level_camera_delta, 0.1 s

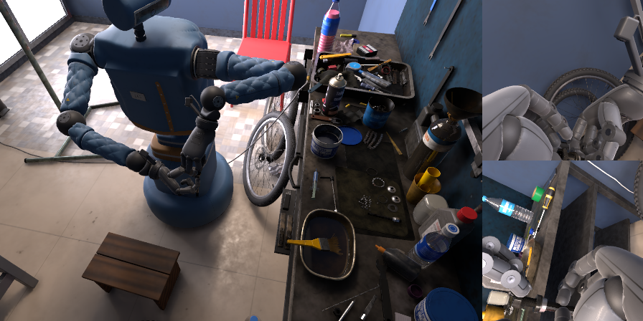R -136 791 592, 97 -4 23, 23 44 -87, 0, tips 18 36 108, 24 52 109, 6 45 63, -14 43 56. L -143 726 595, 0 100 0, 48 -1 88, 25, tips 17 -26 124, 25 -67 125, 6 -68 125, -13 -40 67. Camera 876, 0 76 65, 100 0 0

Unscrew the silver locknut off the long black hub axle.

R500500500t505515494i499480481m500500500r500500500 L501500500499539500499t500500500i500499500m500501500r500500500
